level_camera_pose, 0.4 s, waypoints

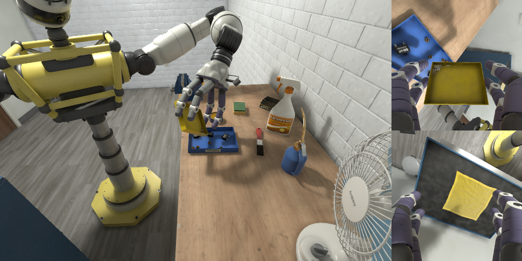R -1112 261 226, 0 100 0, 89 0 45, 202, tips 29 -117 235, 29 116 235, -29 116 235, -29 -116 235. L -1 432 642, -38 76 -52, -51 -65 -57, 161, tips 29 93 235, 29 -94 235, -29 -97 235, -29 96 236. Camera 573, -2 61 79, 100 3 0
R222565307500600500589500545202t500500500i500500500m500500500r500500500 L500608410462576448449435443161t500500500i500500500m500500500r500500500

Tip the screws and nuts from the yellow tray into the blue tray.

L505608408461571442475431432161m500514502r500485502
